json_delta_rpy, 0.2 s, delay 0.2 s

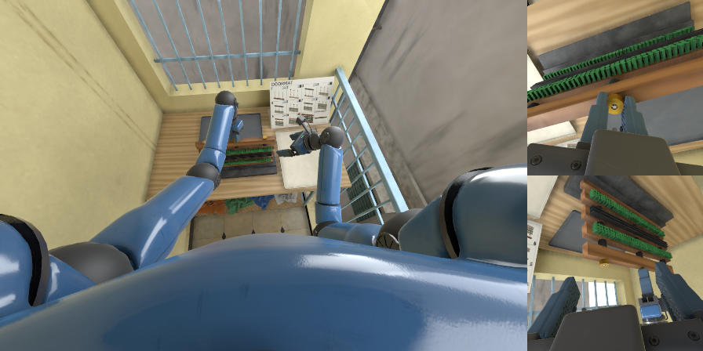R 534 -151 364, 46 51 -73, -75 66 -1, 94. L 651 82 292, 0 0 -100, 48 88 0, 20. Base. Camera 92 -6 988, 44 -4 -90, -10 -100 0

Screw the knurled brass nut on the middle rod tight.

{"left": {"rotation": {"roll": 0.0, "pitch": 0.0, "yaw": -23.6}, "grip": 0.00}}
